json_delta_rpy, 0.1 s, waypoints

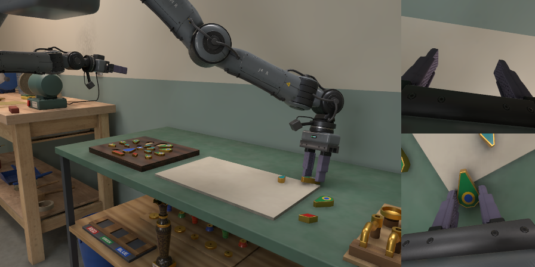R 381 -651 25, -23 2 -97, 41 91 -8, 36. L 414 246 305, 98 -3 -17, 4 100 4, 94. Base. Camera -459 -899 323, 77 60 -21, 61 -79 1

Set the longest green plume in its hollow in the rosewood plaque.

{"right": {"position": {"x": 0.0, "y": 0.1, "z": 2.0}, "rotation": {"roll": 0.0, "pitch": 0.0, "yaw": -0.4}, "grip": 0.00}, "left": {"position": {"x": 0.0, "y": 0.1, "z": 0.6}}, "base": {"forward": 0.3, "left": -0.2, "turn_left": 0.0}}
